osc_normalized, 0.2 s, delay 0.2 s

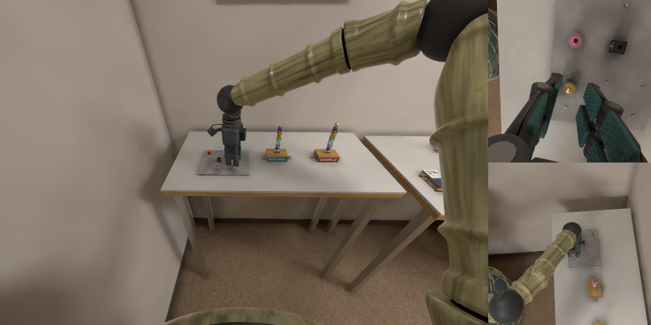R 708 60 63, 0 0 -100, 99 -14 0, 30. Camera 137 2 498, 78 2 -62, 3 -100 0

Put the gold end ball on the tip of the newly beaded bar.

[0.000, 0.000, 0.000, 0.000, 0.000, 0.000, 0.47]
